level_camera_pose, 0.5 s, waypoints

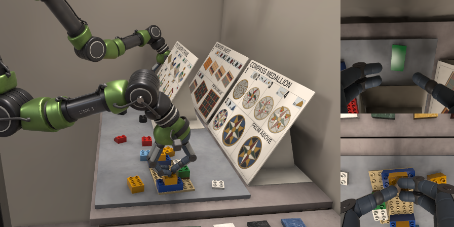R 15 435 749, 0 100 0, -97 0 -24, 0, tips 0 -8 127, 12 9 130, -12 9 130. L -14 425 1641, 0 100 0, 100 0 5, 47, tips 0 33 130, 12 -31 131, -12 -31 131. Base. Camera 495, 1 34 94, 100 -3 0
R504609437500600500403500476000t500500500i500500500m500500500 L496606660500600500600500505047t500500500i500500500m500500500 B500500500

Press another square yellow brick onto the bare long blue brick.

R504608437500600500403500476007t500496503i500501501m500502501 L496606660500600500600500505046
